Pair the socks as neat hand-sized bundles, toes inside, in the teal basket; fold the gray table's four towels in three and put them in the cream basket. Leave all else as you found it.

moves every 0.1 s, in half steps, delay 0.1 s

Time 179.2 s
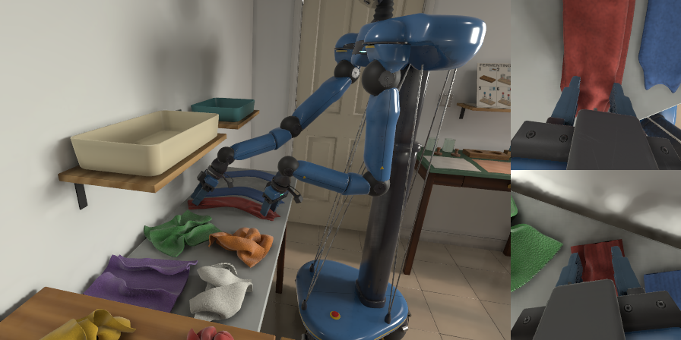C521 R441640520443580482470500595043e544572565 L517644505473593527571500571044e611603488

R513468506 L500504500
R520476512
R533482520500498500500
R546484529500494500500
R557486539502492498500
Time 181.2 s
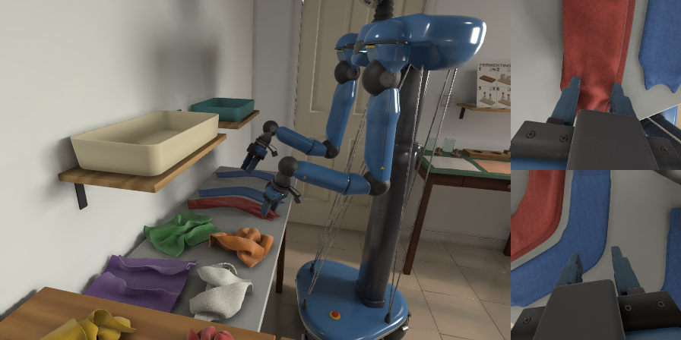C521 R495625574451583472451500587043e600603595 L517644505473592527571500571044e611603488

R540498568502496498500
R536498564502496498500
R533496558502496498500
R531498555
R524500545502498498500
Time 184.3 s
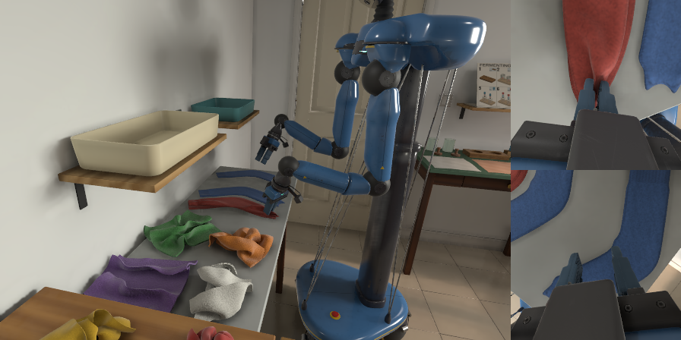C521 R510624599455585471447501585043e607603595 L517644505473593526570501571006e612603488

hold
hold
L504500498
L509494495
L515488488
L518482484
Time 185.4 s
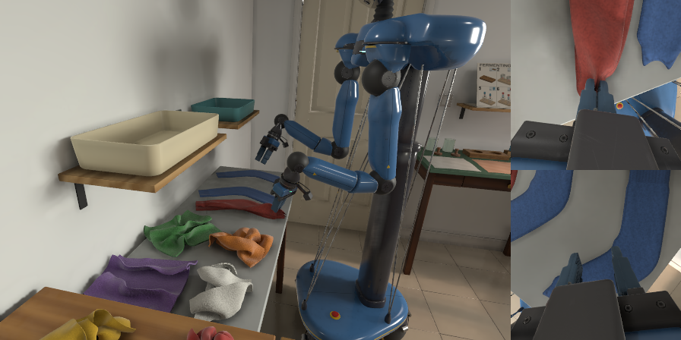C521 R510624599455585471447501585043e607603595 L526637497473593526570500572006e619602490

L539484459498498498500
L543484457498496498500
L541484459498496498500
L534482466498494498500
L527482473498494496500
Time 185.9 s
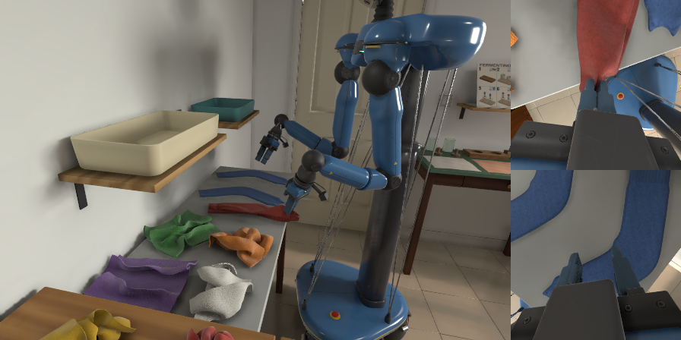C521 R510624599455585471447501585043e607603595 L536632486473593524567500574006e625600496

L516480482498494498500
L505476493500494500500
L493470505502490502500
L481464512502488504500
L472460519503486506500
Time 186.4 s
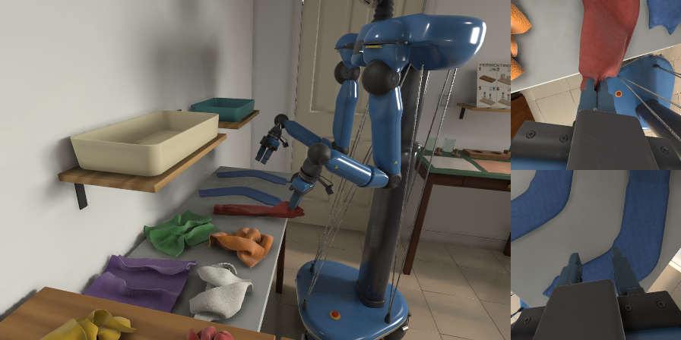C521 R510624599455585471447501585043e607603595 L536624486470593521560501580006e624600496

L469458524505484505500
L465460526507482505500
L465462526505482507500
L467466524505484507500
L469472524505484505500
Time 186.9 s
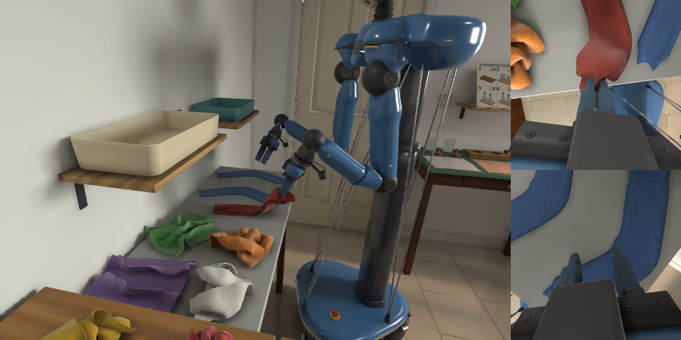C521 R510624599455585471447501585043e607603595 L526613493461590520546500589006e618602490

L467476524503484506500
L465476524503484506500
L463476527503484506500
L463478527502484504500
L466482522502484504500
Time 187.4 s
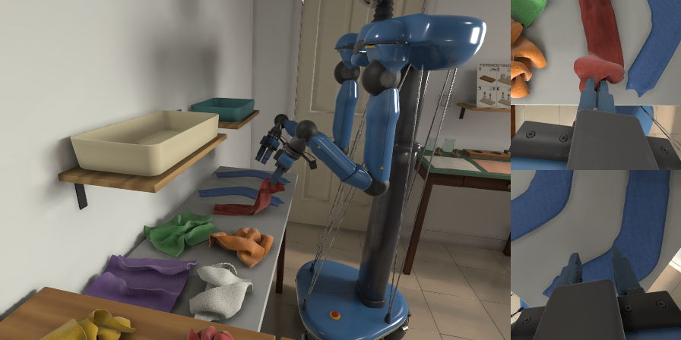C521 R510624599455585471447501585043e607603595 L516607500454588515532500595006e608603488

L472486519500486504500
L480488515500490504500
L487492510
L493496505502498502500
hold
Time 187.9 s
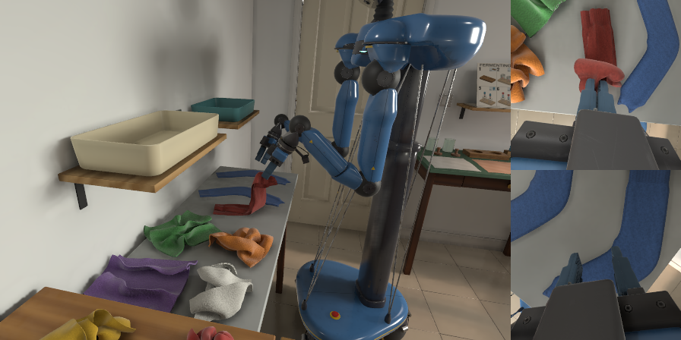C521 R510624599455585471447501585043e607603595 L512605503452587513526500597006e603603488

hold
hold
hold
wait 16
L500506500500498498500
L502512500
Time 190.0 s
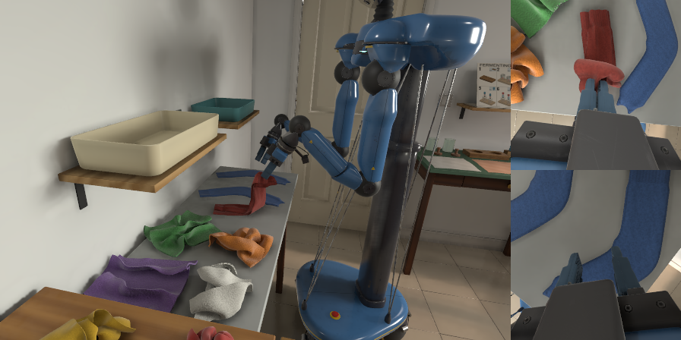C521 R510624599455585471447501585043e607603595 L512605503452587513526500597006e603603487

L500520500498500498500
L500526500498500496500
L500528500500498496500
L496526500500498496500
L490526503500496496500
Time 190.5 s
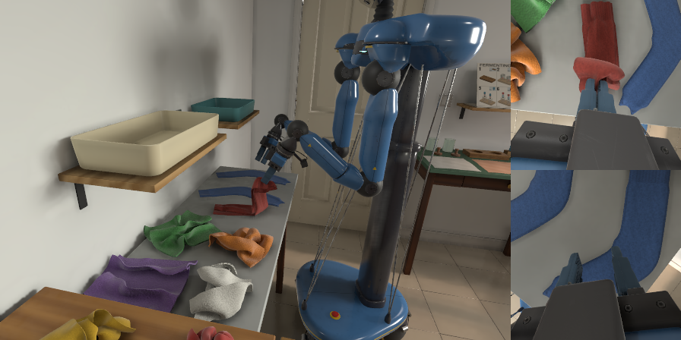C521 R510624599455585471447501585043e607603595 L512612503455588511525500597006e605603487

L483526506500494496500
L475526509500494496500
L469526512499494494500
L467526512499494494500
L467526512500494496500
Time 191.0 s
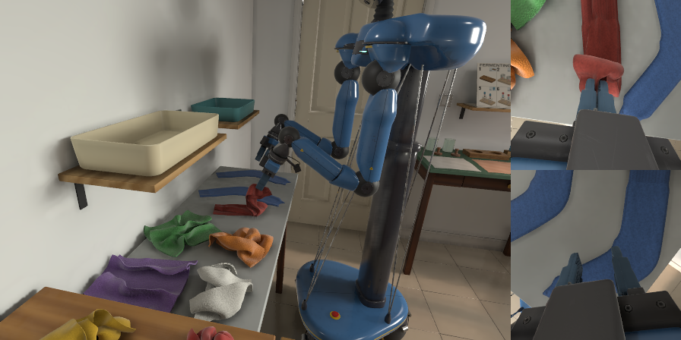C521 R510624599455585471447501585043e607603595 L505620505459591508519500598006e599603488

L471524510500494498500
L475520507500494498500
L477520507500496498500
L477520507500496498500
L479522507500494498500
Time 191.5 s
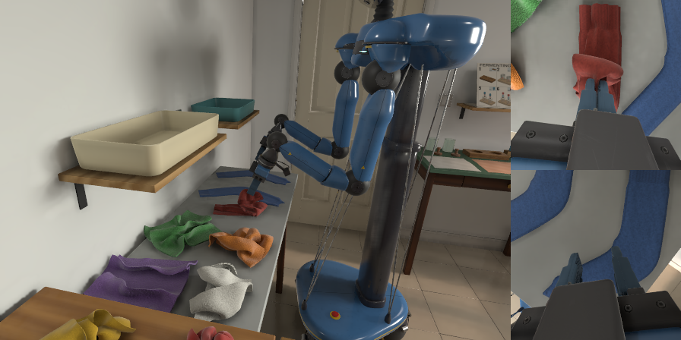C521 R510624599455585471447501585043e607603595 L498626507461592506515500599006e593603489

L479522507500494498500
L481520506500496498500
L481518506500496498500
L482514504
L486512504500498498500
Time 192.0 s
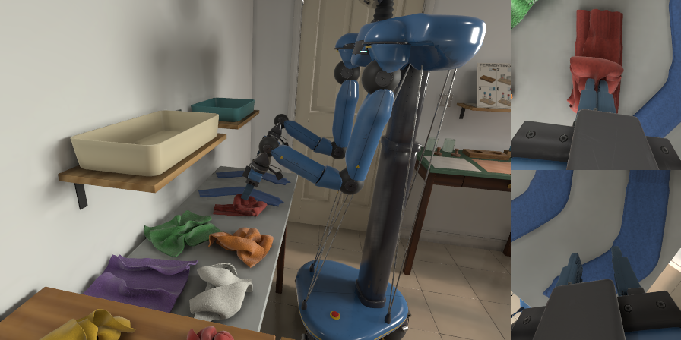C521 R510624599455585471447501585043e607603595 L492632509462592504511500599006e588603491

L490510501500498498500
L494504501500498500500
L498502500
hold
hold
